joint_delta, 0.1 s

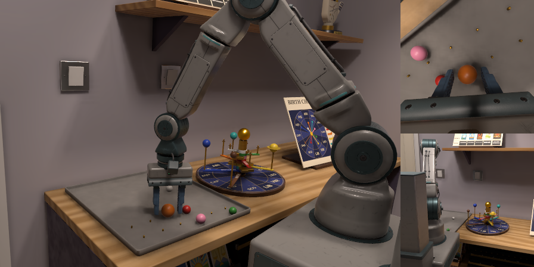R joints -19 34 1 120 -1 26 55, 466 144 27, 0 0 -100, 56 83 0, 51. Torso joints 507. Base. Camera -127 722 423, 64 -74 -22, -75 -66 6

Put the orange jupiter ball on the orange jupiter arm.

R499501500499500500501449
